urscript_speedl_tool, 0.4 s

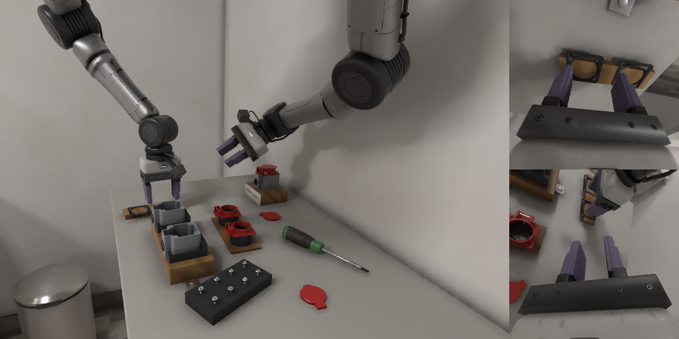R -66 222 817, -80 58 -15, -55 -62 55, 30. L -231 326 779, 0 100 0, -87 0 -50, 59. Base. Camera 372, 1 30 95, 100 -4 0

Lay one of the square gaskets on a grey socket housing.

speedl(in_tool([0.000, 0.000, 0.000, 0.00, 0.00, 0.00]), a=5) # right
rq_move(173) # right
speedl(in_tool([0.066, -0.032, 0.002, 0.00, 0.00, 0.00]), a=5) # left
rq_move(95) # left
set_base([0.000, 0.000, 0.000])
